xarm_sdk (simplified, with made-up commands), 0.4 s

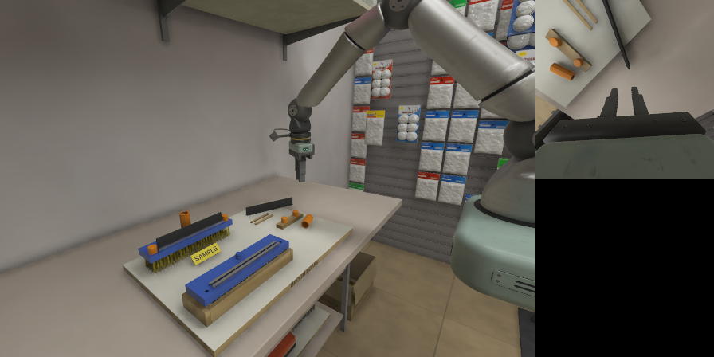R 589 11 115, -1 0 -100, 79 -61 -1, 24. Camera 113 712 358, 64 -72 -28, -75 -66 -4
arm.set_servo_cartesian([588.7, 11.3, 115.1, -179.7, 0.2, 52.5])
arm.set_gripper_position(184)

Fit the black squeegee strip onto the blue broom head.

arm.set_servo_cartesian([633.4, 64.1, 71.3, -180.2, -0.1, 66.4])
